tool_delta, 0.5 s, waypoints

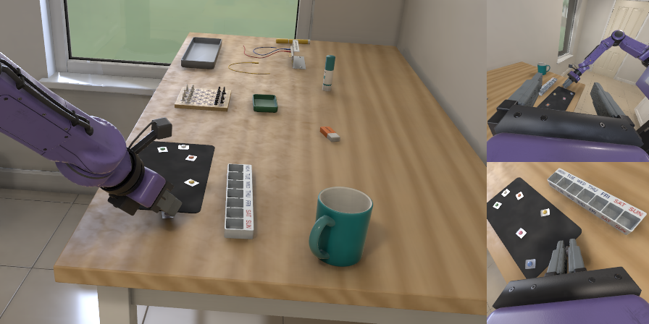R -98 478 777, 42 71 56, 78 3 -63, 10. L -216 198 1160, 34 7 -94, -94 2 -34, 94. Camera 499, 2 45 89, 100 -6 0

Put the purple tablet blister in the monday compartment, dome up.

R516497498499499501498 L500500500
